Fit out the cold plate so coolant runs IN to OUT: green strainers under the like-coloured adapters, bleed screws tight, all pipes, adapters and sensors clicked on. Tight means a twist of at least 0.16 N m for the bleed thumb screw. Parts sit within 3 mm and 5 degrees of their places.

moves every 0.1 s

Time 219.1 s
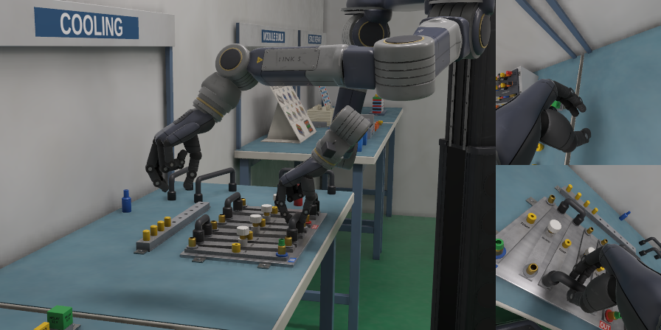C511 R527602612500600500404500529015t516532625i524561626m506562626r490542557l479541552e559574678 L468569545500600500597500524026t515474624i524433626m507432626r491460565l478462559e562516511

R500503494t500496500i500504500m500504500
R499505488499498501500t500489500i500512500m500511500r500499504l500498502
R499510485t500490499i499510499l500499504
R500514486
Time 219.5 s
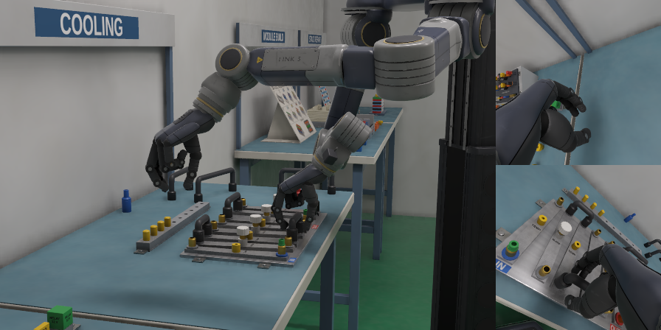C511 R526605606500600500404500527036t515522625i524572626m506573626r490541561l478540555e555573675 L468569545500600500597500524026t515474624i524433626m507432626r491460565l478462559e562516511

R501516491m500502500r500500502l500500503
R500516498r500500502
R501514501r500500502l500500502
R503518501500499499500r500500505
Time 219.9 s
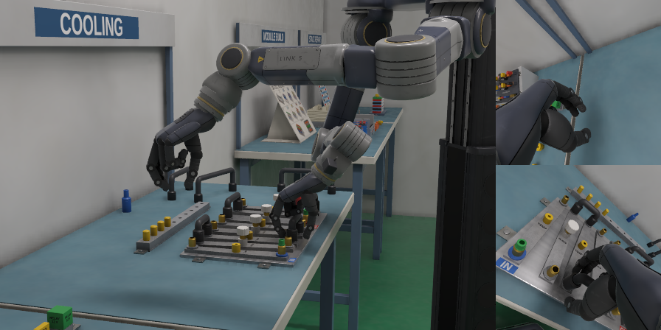C511 R526609604498600500404498527038t515520624i523573625m506574626r490541559l478540557e554573674 L468569545500600500597500524026t515474624i524433626m507432626r491460565l478462559e562516511

R503518501r500500506
R504516500r500499508l501500501
R504509500r500499509
R504501501r500499510
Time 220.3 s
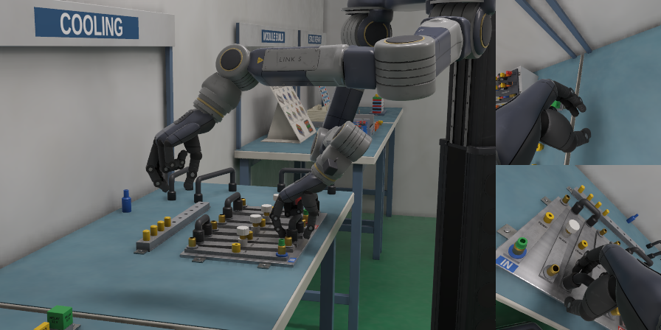C511 R526609605499600502404499526038t515520624i523573625m506574626r490540561l478540559e553573673 L468569545500600500597500524026t515474624i524433626m507432626r491460565l478462559e561516511

R503492509r500499509l501499501e509502509
R502483517r500500509
R502482518r500500503
R502487515r500500499
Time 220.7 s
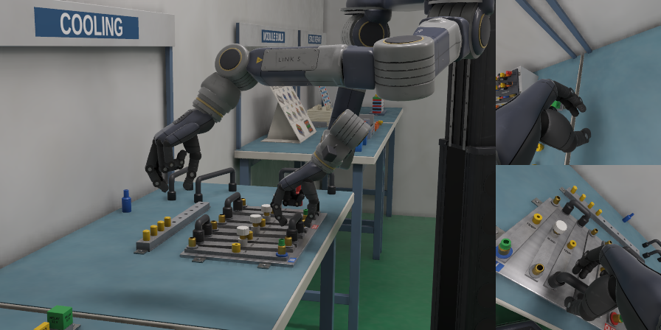C511 R527603610500600500404500527038t515520624i523573625m506574626r490540570l479539560e558574678 L468569545500600500597500524026t515474624i524433626m507432626r491460565l478462559e562516511

R502494509r500501497
R501498503r500501497
Rr500500498
hold
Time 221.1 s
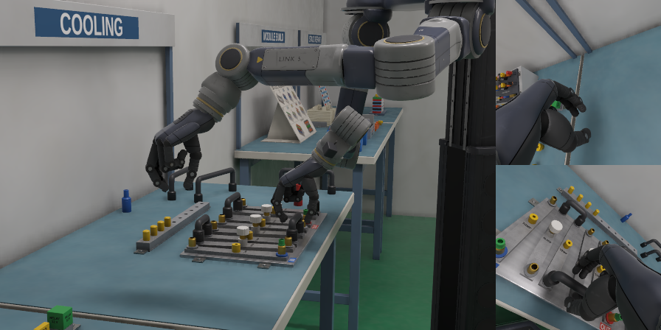C511 R527602611500600500404500526038t515520624i523573625m506574626r490540567l479539560e561574679 L468569545500600500597500524026t515474624i524433626m507432626r491460565l478462559e562516511

hold
hold
R501500502
hold
hold
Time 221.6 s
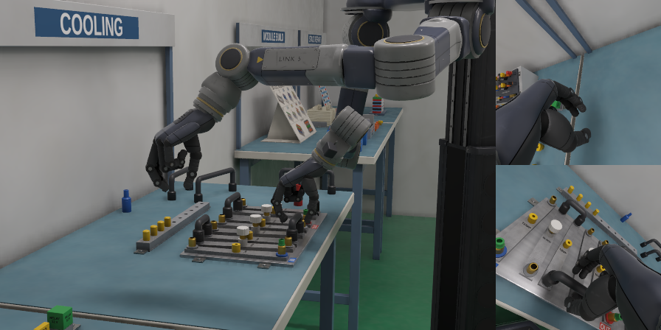C511 R527602612500600500404500527038t515520624i523573625m506574626r490540567l479539560e562574679 L468569545500600500597500524026t515474624i524433626m507432626r491460565l478462559e562516511

R500500501
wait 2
Rt500504500i500496500m500494499
R501500501
Ri500496500m500495500
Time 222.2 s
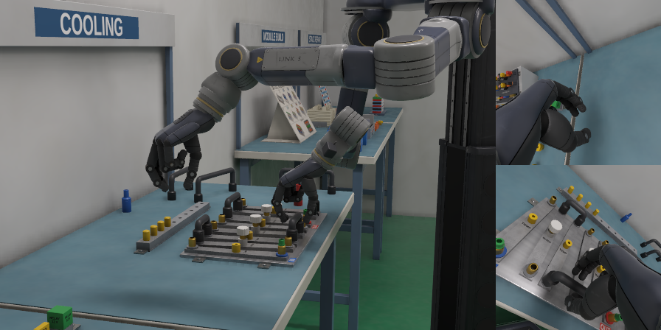C511 R527602612500600500404500527032t515523624i523571625m506569625r490540567l479539560e562574679 L468569545500600500597500524026t515474624i524433626m507432626r491460565l478462559e562516511

Rt500503500i500496500m500496500
Rt499503500i500496500m500496500
Rt499503500i500496500m500495500
Rt500503500i500496500m500496500
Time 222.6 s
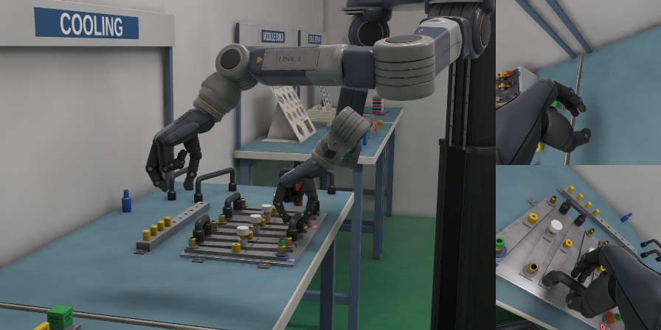C511 R527602612500600500404500527024t515526624i523566625m506564625r490540567l479539560e562574679 L468569545500600500597500524026t515474624i524433626m507432626r491460565l478462559e562516511

Rt500504500i500496500m500495500
Ri500495500m500495500
Rt500504500i500495500m500495500
Rt500504500i500495500m500501500
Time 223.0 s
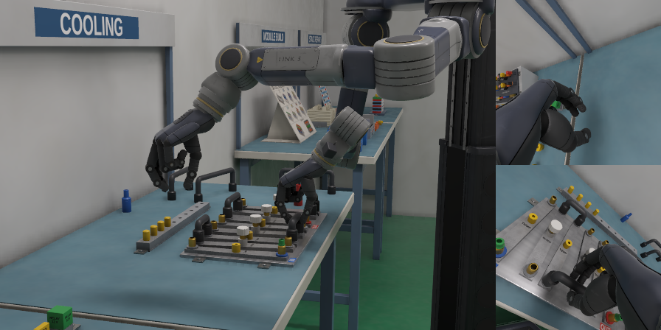C511 R527602612500600500404500527015t515530624i524561625m506560626r490540567l479539560e562574679 L468569545500600500597500524026t515474624i524433626m507432626r491460565l478462559e562516511

Rt500504500i500497500
Rt500501500i500499500m500498499
Rt500505498i499496498m500494498r500500498l500500499
Rt501510497i499493498m499492498r500500497l500500497
Rt501513496i499492497m499492497r500500497
R501499501r500500497l501500497
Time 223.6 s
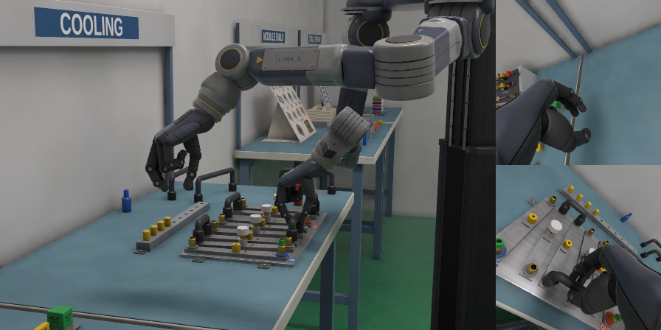C511 R526602612500600500404500527011t515532624i524559625m506559625r490540564l479539557e562574679 L468569545500600500597500524026t515474624i524433626m507432626r491460565l478462559e562516511

R502497501t501513496i499492497r500500497
R502496501r500500497l501501498
Rm500492497r500500497l500501498
R501497501
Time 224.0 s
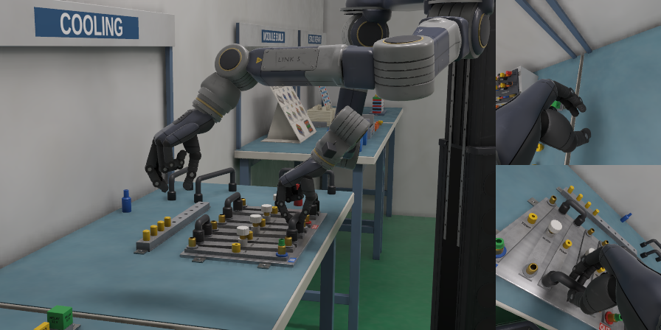C511 R527602612500600500404500527011t515533624i524559625m506559626r490540560l479540554e561574679 L467569545500600500597500524026t515474624i524433626m507432626r491460565l478462559e562516511

Rr500501497l500500498
hold
Rt500506498i499496499m500496498r500500499
Rt499500500i500499500m499500500r500499502l500500501
Rt500498500i500501500m500502500
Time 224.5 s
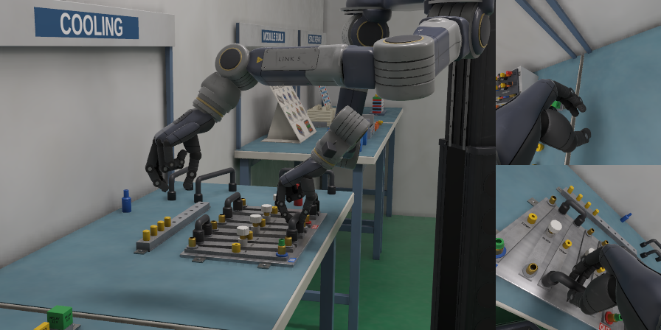C511 R527602612500600500404500527012t515532624i525559626m507559626r491540558l479540553e561574679 L468569545500600500597500524026t515474624i524433626m507432626r491460565l478462559e562516511

Rt500497500i500503500m500503500r500500501
R501494503500499500500t500496500i500504500m500503500
R502487506500497500500t500495500i500507499m500507499r500500502l500500502
R503487511500496500500t500497500i499505499l500500503
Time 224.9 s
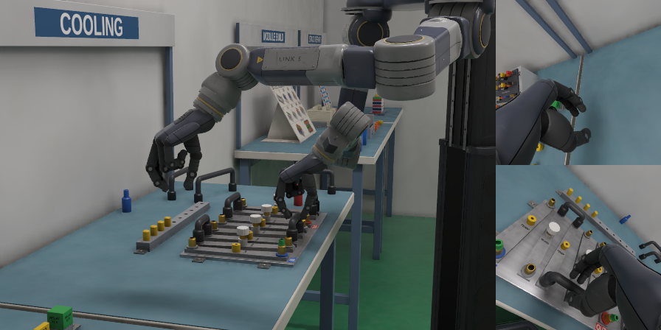C511 R527599613500600500403500524021t515528624i525564626m506564626r491540560l479540554e562574679 L468569545500600500597500524026t515474624i524433626m507432626r491460565l478462559e562516511

R503490514499495500500m500504499l500500503e563503500
R503492514499494500500i499501500m500501500r500500502e588497491
R503494517500494501500l500500502e579489489
R503496519501494501500r500500502e556486496
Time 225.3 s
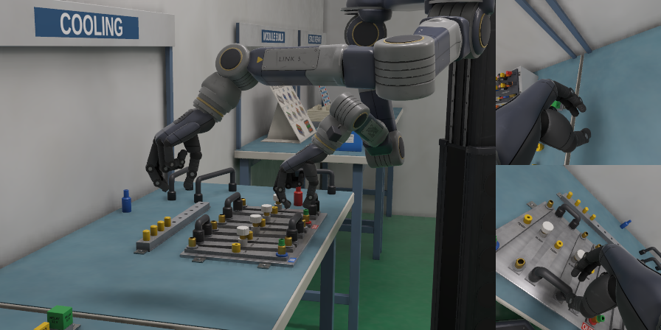C511 R528595619500600499401500516026t515526624i524568625m507568625r491540563l478540557e593573677 L468569545500600500597500524026t515474624i524433626m507432626r491460565l478462559e562516511

R503497519501494500500r500500502e539487501
R503496525500491500500l500500501e543481504
R505495539499487500500r499501502l501499501e552472513
R508495550500483500500
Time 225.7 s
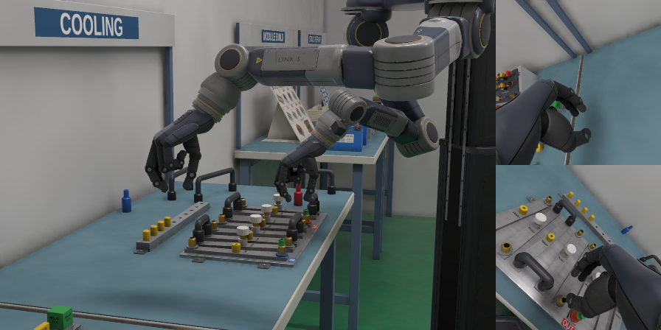C511 R529593630501600499400501502026t515526624i523568625m507568625r490540565l478540559e613564680 L467569545500600500597500524026t515474624i524433626m507432626r491460565l478462559e562516511

R509496554500482501500e545463522
R507497553500482501500e539463513
R505497550501484501500e528469507
R505498546501485501500e518477508
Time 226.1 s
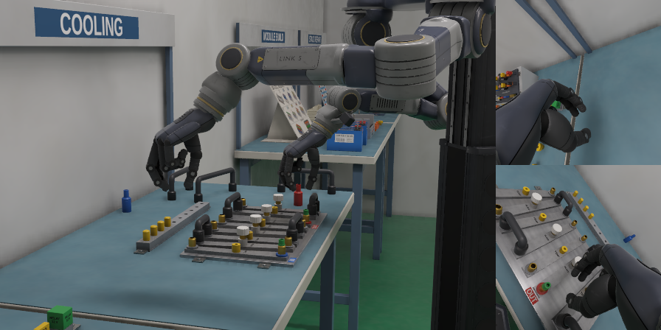C511 R532591653500600499403500475026t515526624i523568625m507568625r490540566l479539559e630549687 L468569545500600500597500524026t515474624i524433626m507432626r491460565l478462559e562516511

R506499544500485500500e511484510
R506499544500485500500e506489509
R506499545500485500500e502496506
R507500549500484500500e496505502
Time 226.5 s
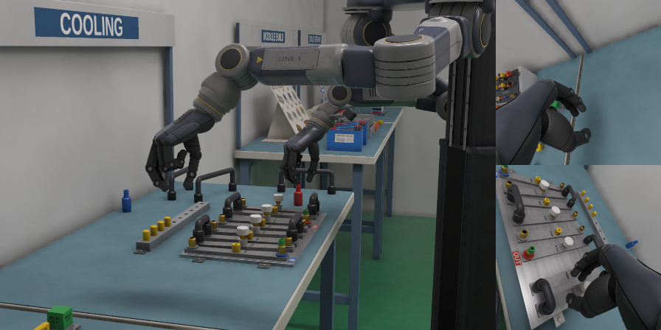C511 R535591672500600500411500454026t515526624i523568625m507568625r490540566l479539559e633543691 L468569545500600500597500524026t515474624i524433626m507432626r491460565l478462559e562516511

R507499551500482500500e492510509
R507499552500481501500
R507499553500481501500
R507500555500482500500
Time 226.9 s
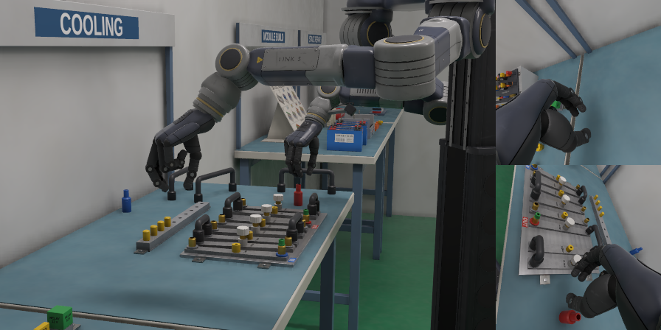C511 R538591695500600500428500431026t515526624i523568625m507568625r490540566l479539559e629545699 L468569545500600500597500524026t515474624i524433626m507432626r491460565l478462559e561516511

R507501555500482500500e481501534
R507501554500482500500e478504530
R507501553500481500500e478498533
R507502553501481500500
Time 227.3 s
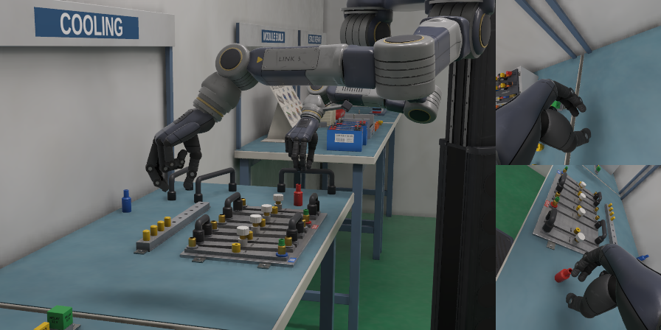C511 R541592718500600499450499414026t515526624i523568625m507568625r490540566l479539559e620546713 L468569545500600500597500524026t515474624i524433626m507432626r491460565l478462559e561516511

R508503553501482500500
R508503552501482500500
R507503547501483500500
R505503536501487500500
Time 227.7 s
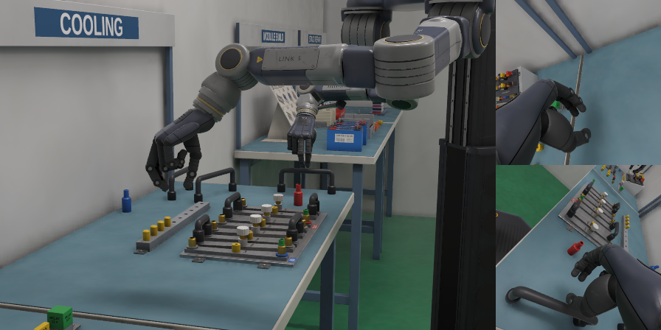C511 R543593741500600499475499403026t515526624i523568625m507568625r490540566l479539559e610538729 L468569545500600500597500524026t515474624i524433626m507432626r491460565l478462559e562516511

R504502523501492500500
R503501510
hold
hold
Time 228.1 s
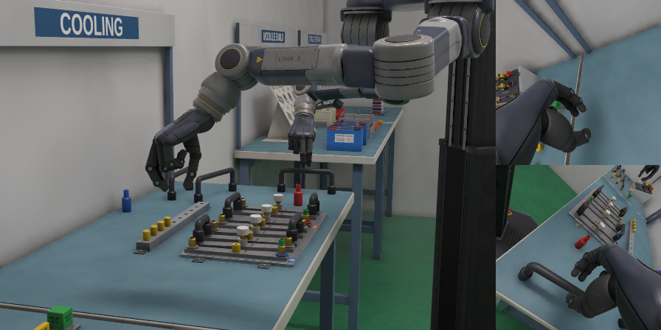C511 R544594747500600500482500402026t515526624i523568625m507568625r490540566l479539559e607536732 L468569545500600499597500524026t515474624i524433626m507432626r491460565l478462559e561516511

hold
hold
hold
R501499498
hold
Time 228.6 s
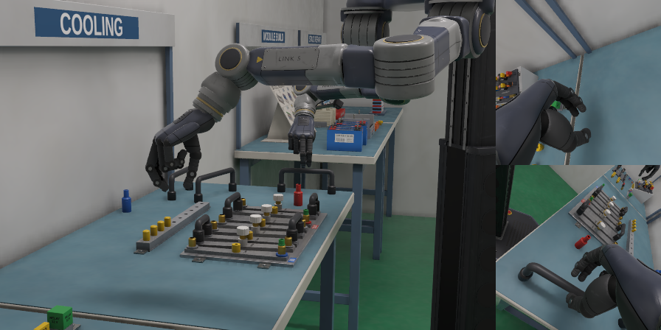C511 R544594747500600500482500402026t515526624i523568625m507568625r490540566l479539559e607536732 L468569545500600499597500524026t515474624i524433626m507432626r491460565l478462559e561516511

hold
R501500499
hold
hold
R501505499
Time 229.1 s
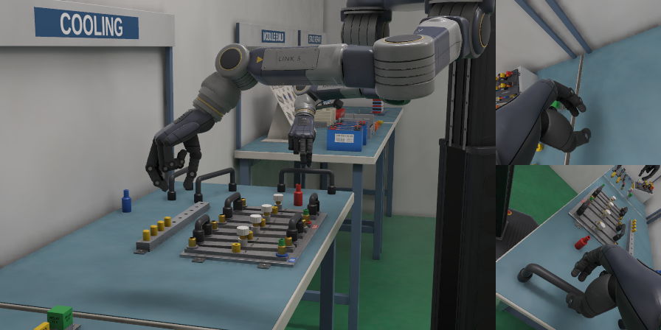C511 R544594747500600500482500402026t515526624i523568625m507568625r490540566l479539559e607536732 L468569545500600499597500524026t515474624i524433626m507432626r491460565l478462559e561516511

R500511499
R499513499499499501500
R500513499
R501509499500500500500
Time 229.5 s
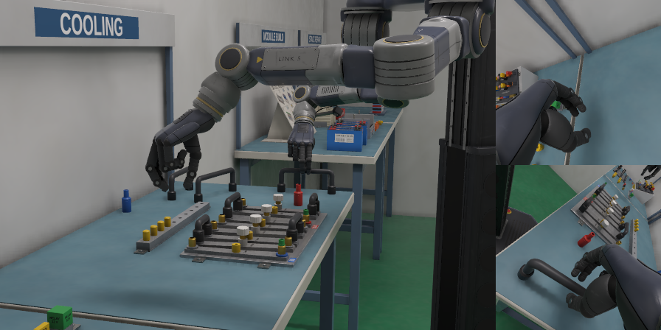C511 R544600746499600499483499402026t515526624i523568625m507568625r490540566l479539559e606538731 L468569545500600499597500524026t515474624i524433626m507432626r491460565l478462559e561516511

hold
hold
hold
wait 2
R501499501
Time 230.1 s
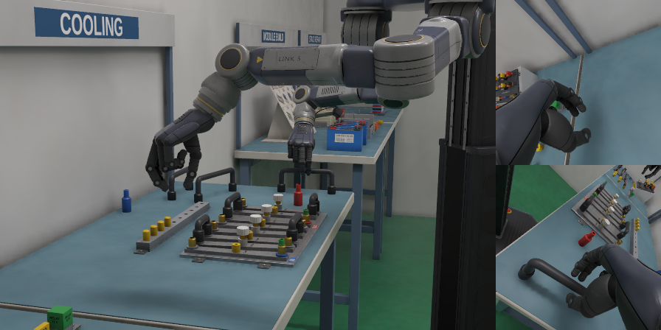C511 R544600746500600499482499402026t515526624i523568625m507568625r490540566l479539559e606538731 L468569545500600499597500524026t515474624i524433626m507432626r491460565l478462559e561516511

hold
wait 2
Rt500504500i500496500m500495500
hold
Rt500504500m500495500
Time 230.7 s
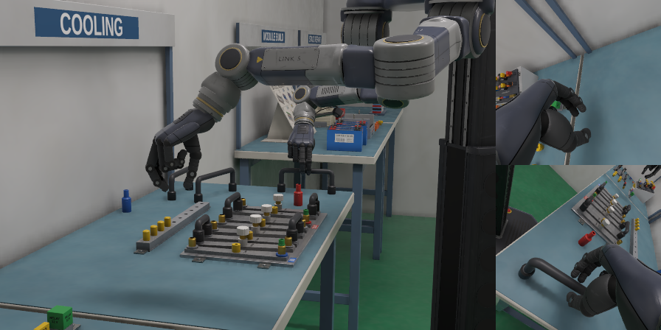C511 R544600746500600499482499402020t515529624i523565625m507564625r490540566l479539559e606538731 L468569545500600499597500524026t515474624i524433626m507432626r491460565l478462559e561516511

Rt500503500i500496500m500495500
Rt500503500m500495500
Rt500503500i500496500m500495500
Rt500499500i500496500m500500499
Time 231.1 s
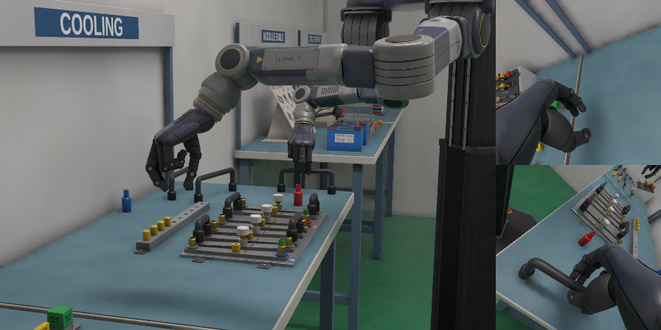C511 R544600746500600499482499402014t515531624i523561625m507560626r490540566l479539559e606538731 L468569545500600499597500524026t515474624i524433626m507432626r491460565l478462559e561516511

Ri500496500m500500499
Rt500501500i500499500m500499499
Rt500507499m499496500r500500499
Rt501510498i500499499m499495499r500500497l500500497
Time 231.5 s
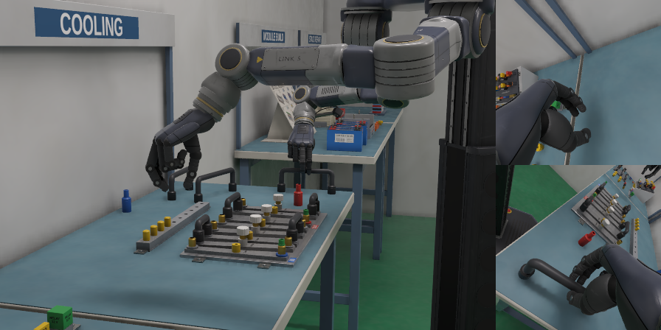C511 R544600746500600499482499402013t515531624i524559625m506559625r490540566l479539559e606538731 L468569545500600500597500524026t515474624i524433626m507432626r491460565l478462559e561516511

Rt501508498l501500497
R499496499500501500500i499496499m500495498r500500497
R494488497500504500500t500507498m500495498r500500497l501501498
R485480493500508500500l500500498
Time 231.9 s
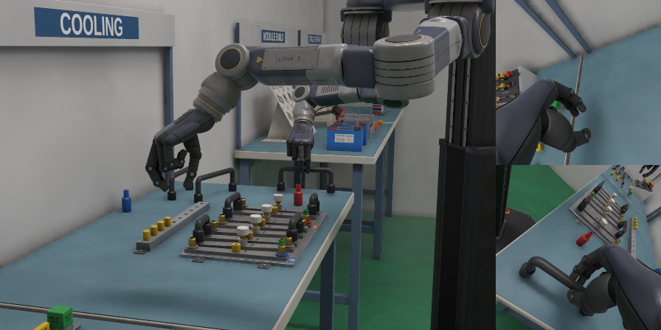C511 R542598746500600499480499402012t515532624i523559625m506558626r490540562l479539556e606538732 L468569545500600499597500524026t515474624i524433626m507432626r491460565l478462559e561516511

R472476488500512500500r500500497l500500498e495504500
R463475483500516500500l500500498e489513497
R459478479500518500500e487514497
R459482477500518500500r500501498l500501499
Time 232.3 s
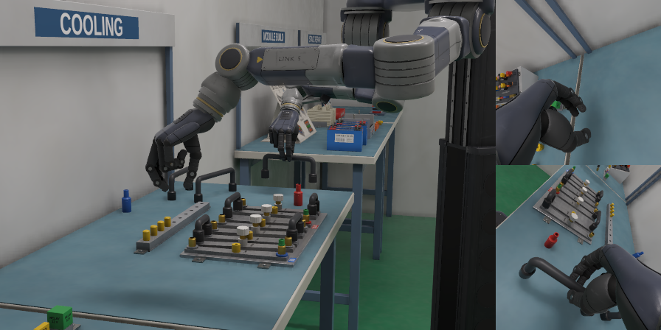C511 R527588739500600500458500409012t515532624i523559625m506558625r490540559l479540554e602542731 L468569545500600499597500524026t515474624i524433626m507432626r491460565l478462559e561516511

R461484475500518501500e487512497
R464485472500518501500e485520491
R469486468500519500500r500501499l500501499e487519490
R473487465500519500500
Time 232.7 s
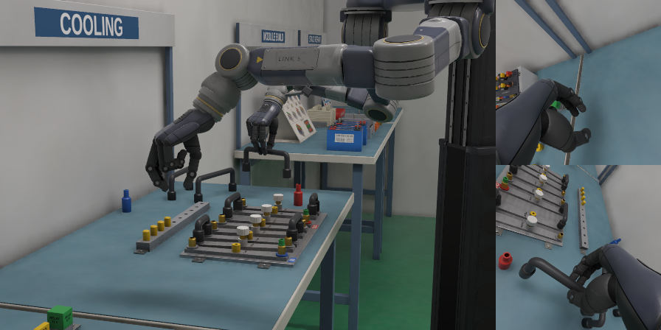C511 R511581727500600500435500424012t515532624i523559625m506558625r490541558l478541553e596548729 L468569545500600499597500524026t515474624i524433626m507432626r491460565l478462559e562516511

R477488460500518501500
R483489456500518501500
R489490452499518500500
R495492449499517500500e495516484
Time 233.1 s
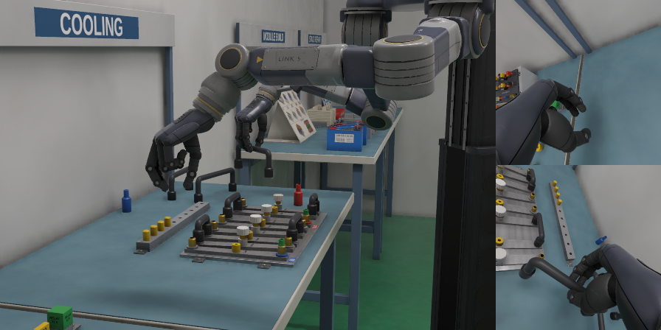C511 R502577708500600500417500444012t515532624i523559625m506558625r490541558l478541552e594553725 L468569545500600499597500524026t515474624i524433626m507432626r491460565l478462559e562516511

R500494448500516500500e494518480
R503495448500516500500
R507496448500515500500
R510497449499514500500
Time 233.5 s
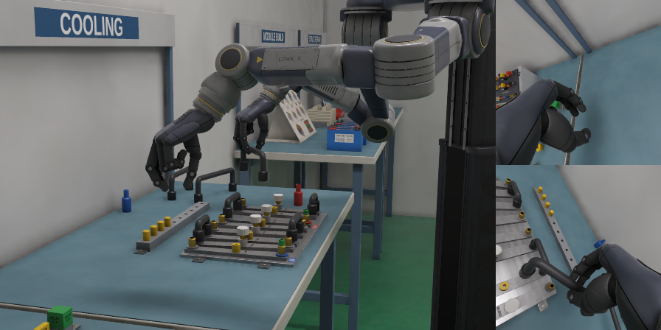C511 R502575688500600500407500463012t515532624i523559625m506558625r490541558l478541552e591561715 L468569545500600499597500524026t515474624i524433626m507432626r491460565l478462559e562516511

R513498450499513500500
R514498450500512500500
R515499451500512500500e478514482
R516501451500512500500e475513480
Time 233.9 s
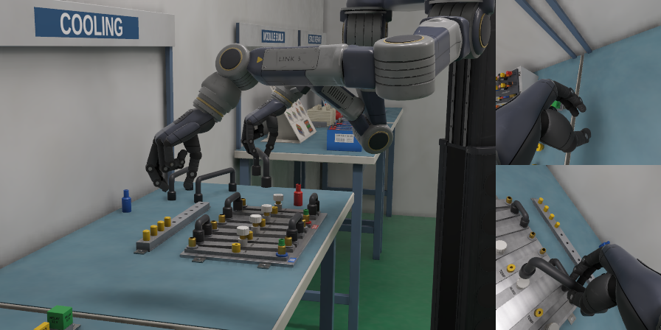C511 R508574662499600499401499483012t515532624i523559625m506558625r490541558l478541552e585568707 L468569545500600500597500524026t515474624i524433626m507432626r491460565l478462559e562516511

R517502451500511500500e476514471
R518503451500511500500e479515462
R519505452500511500500t499507498i500497499m500495498r500501500e485513456
R520506453500511500500e493510454
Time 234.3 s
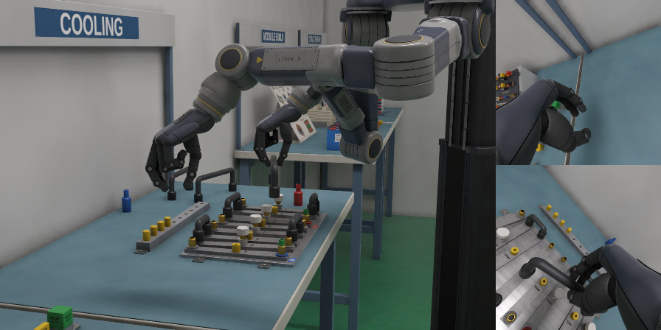C511 R516576640499600499400499500012t515532624i523559625m506558625r490542557l478541552e576574692 L468569545500600500597500524026t515474624i524433626m507432626r491460565l478462559e562516511

R520509454500511500500
R519513455500511500500
R518517457500511500500
R515520464500510500500
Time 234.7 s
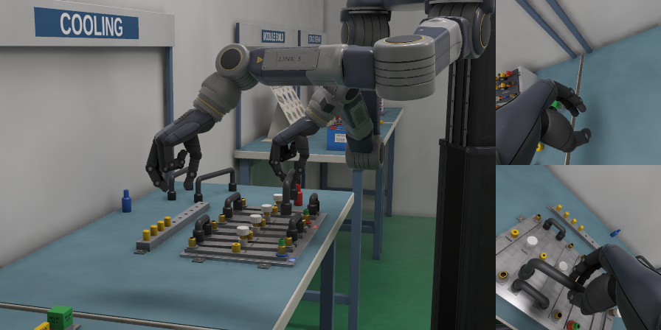C511 R524581620499600499401499517012t515531624i524559625m506558625r490542558l478541552e577575675 L468569545500600500597500524026t515474624i524433626m507432626r491460565l478462559e562516511

R510520476500509500500
R506516488500506500500
hold
R501501501499501499500
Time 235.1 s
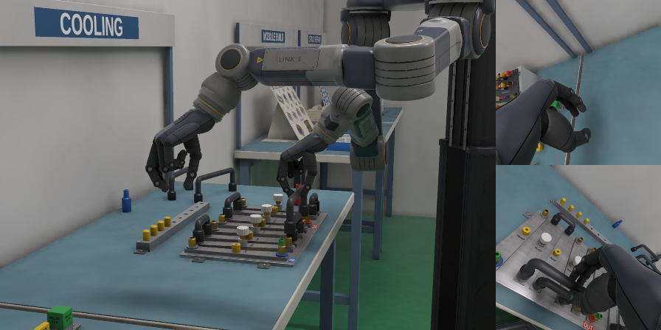C511 R527588613499600500403499526012t515531624i524559625m506558625r490542558l478541552e577575670 L468569545500600500597500524026t515474624i524433626m507432626r491460565l478462559e562516511

hold
R500500501500500500500
hold
hold
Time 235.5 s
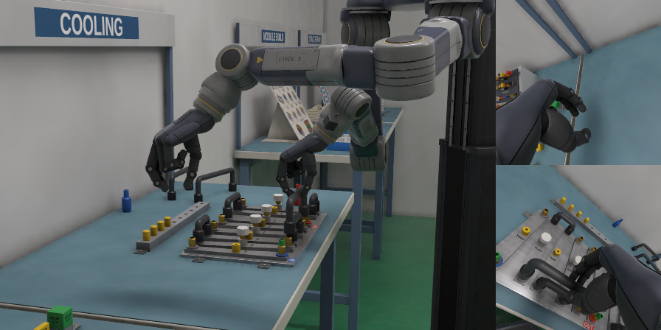C511 R527588613500600500404500527012t515531624i524559625m506558625r490542558l478541552e577575670 L468569545500600500597500524026t515474624i524433626m507432626r491460565l478462559e562516511

R500503502501499501500
R499505502
R499505502
R500505501
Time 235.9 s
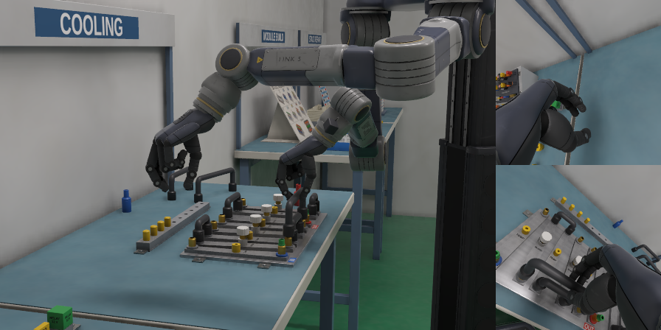C511 R526590613499600501403499526012t515531624i524559625m506558625r490542558l478541552e577575671 L468569545500600500597500524026t515474624i524433626m507432626r491460565l478462559e562516511

R501507501
R501509501
R501509501
R501507501
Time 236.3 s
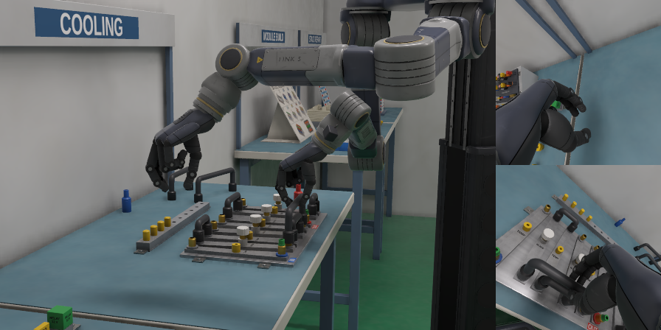C511 R526594613499600501403499526012t515531624i524559625m506558625r490542558l478541552e577575673 L468569545500600500597500524026t515474624i524433626m507432626r491460565l478462559e562516511

hold
R501501501
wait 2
Rt500504499i500499499m500497498
R500500501500499500500t500501500i500499500m500499500
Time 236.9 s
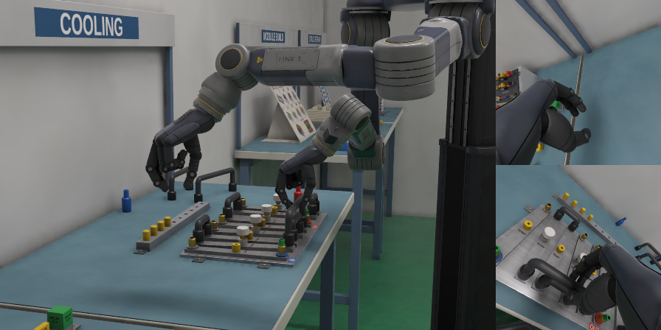C511 R526595613499600501403499526012t515531624i524559625m507558625r490542558l478541552e576575674 L468569545500600500597500524026t515474624i524433626m507432626r491460565l478462559e562516511

Rt500499500i500501500m500501500
R501500500500501500500t500498500i500503500m500503500
R501502494t500497500i500504500m500504500
R500506488499501500500t500494500i500507500m500509500r500499501l500499501
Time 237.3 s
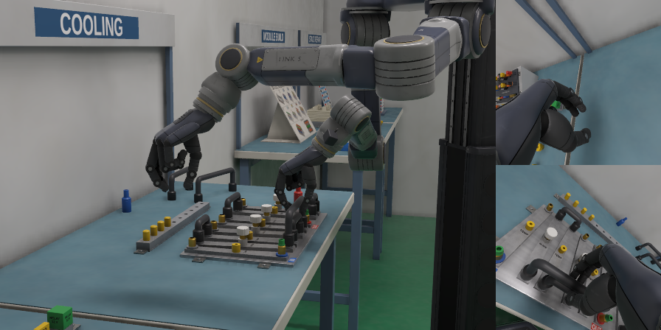C511 R526595611499600501403499526019t515528624i524562625m507562625r490542558l478541552e577575673 L468569545500600500597500524026t515474624i524433626m507432626r491460565l478462559e562516511

R500510485t500490500i500512500m500512500r500500503l500499504
R501514485t500493500r500500504
R501516492r500499503
R501516498r500500502l500500502
